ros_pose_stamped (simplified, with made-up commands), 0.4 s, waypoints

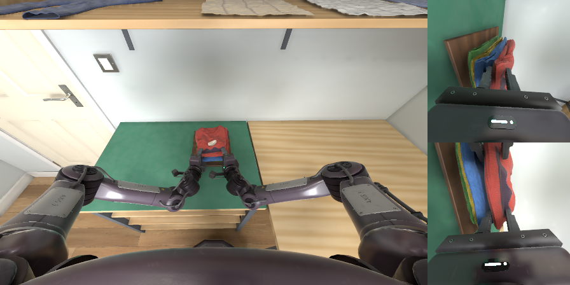R 566 -50 885, 94 20 -27, 27 0 96, 30. L 564 66 886, 95 -15 -27, 28 1 96, 29. Base. Head 0 50. Camera 133 0 1489, 64 0 -77, 0 -100 0
right_pose: {position: {x: 0.5658, y: -0.0501, z: 0.8853}, orientation: {x: 0.518, y: 0.604, z: 0.479, w: 0.369}}
right_gripper: {position: 0.0299}
left_pose: {position: {x: 0.5637, y: 0.0659, z: 0.8858}, orientation: {x: 0.592, y: 0.534, z: 0.380, w: 0.470}}
left_gripper: {position: 0.0294}
base: {forward: 0.0000, left: 0.0000, turn_left: 0.000}
head: {pan: -0.001, tilt: 0.871}

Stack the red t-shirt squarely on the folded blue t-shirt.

right_pose: {position: {x: 0.5596, y: -0.0499, z: 0.8864}, orientation: {x: 0.518, y: 0.605, z: 0.479, w: 0.369}}
left_pose: {position: {x: 0.5570, y: 0.0655, z: 0.8876}, orientation: {x: 0.592, y: 0.534, z: 0.379, w: 0.470}}
left_gripper: {position: 0.0295}
base: {forward: -0.0001, left: -0.0001, turn_left: 0.000}
